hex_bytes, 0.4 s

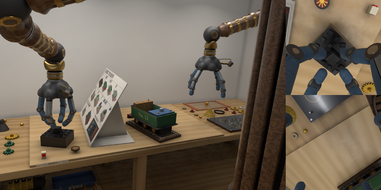R 343 281 1254, 0 100 0, -80 1 -61, 195, tips 0 -107 179, 107 0 179, 0 107 179, -107 0 179. L -336 375 949, 0 100 0, -9 0 -100, 44, tips 0 32 179, 32 0 179, 0 -32 179, -32 0 179. Base. Camera 479, 1 25 97, 100 -5 0

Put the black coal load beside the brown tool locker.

80080080080080080000E8008008008008008008008008008008008007FE7FF8FF800800800C64800800800800800800800800800800800800800800800
